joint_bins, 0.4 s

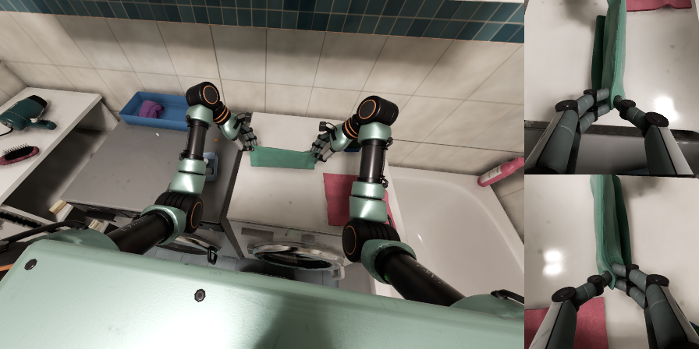R joints 31 -3 90 24 -111 12, 576 -114 950, 11 44 -89, 99 -2 11, 0, tips 0 -7 142, 12 8 145, -12 9 145. L joints 32 1 86 35 -110 14, 575 119 951, 6 -53 -85, -100 -1 -7, 1, tips 0 9 146, 12 -11 148, -12 -8 146. Torso joints 735. Base. Head 9 57. Camera 123 11 1482, 53 8 -84, 15 -99 0

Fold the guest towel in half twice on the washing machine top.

92 134 147 144 131 129 0 128 128 128 128 128 128 128 128 128 89 132 153 138 134 129 0 128 128 128 128 128 128 128 128 128 128 128 128 128 128 128
